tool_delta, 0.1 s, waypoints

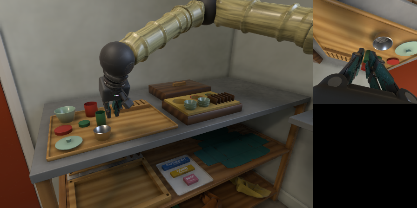R -159 243 591, -26 80 53, -89 1 -45, 16. Camera 349, 0 36 93, 100 1 0

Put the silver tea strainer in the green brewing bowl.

R511543514500494500500
